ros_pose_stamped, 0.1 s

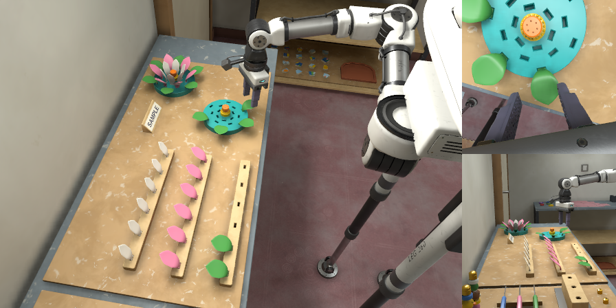R 583 -294 886, 1 2 -100, 54 -84 -1, 48. Base. Camera 534 580 1652, 7 -63 -77, -99 -16 4
pose: {position: {x: 0.5835, y: -0.2938, z: 0.8859}, orientation: {x: -0.960, y: -0.279, z: -0.009, w: 0.008}}
gripper: {position: 0.0481}
base: {forward: 0.0000, left: 0.0000, turn_left: 0.000}

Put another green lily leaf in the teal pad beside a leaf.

pose: {position: {x: 0.5848, y: -0.2420, z: 0.9009}, orientation: {x: -0.922, y: -0.386, z: -0.008, w: 0.009}}
gripper: {position: 0.0540}
